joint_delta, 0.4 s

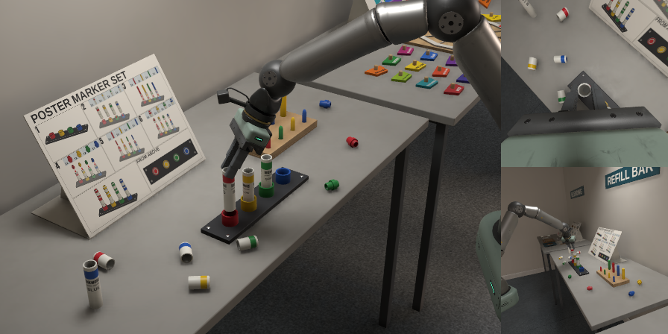R joints 7 31 -4 92 28 35 -48, 683 -56 931, 46 16 -88, 33 -95 0, 24. Torso joints 429. Base. Camera 529 1259 1712, 7 -86 -51, -100 -7 -1

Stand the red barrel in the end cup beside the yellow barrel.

R508513511511509477485476 B500500500
